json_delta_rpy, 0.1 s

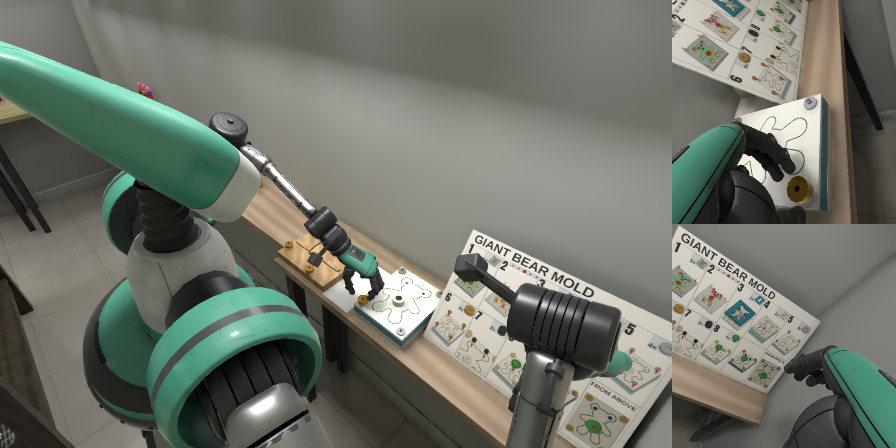R 338 -401 369, 0 0 -100, 100 0 0, 96, tips 15 -12 123, 21 106 124, 4 106 125, -13 107 122, -28 104 102. L 391 54 87, 0 0 -100, -64 77 0, 32, tips 15 -23 125, 24 -70 125, 6 -71 125, -10 -40 66, -22 -40 59. Base. Camera -12 -479 810, 42 68 -60, 83 -55 -3

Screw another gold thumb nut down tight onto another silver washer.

{"left": {"position": {"x": -1.8, "y": 19.9, "z": 0.1}, "grip": 0.35}}
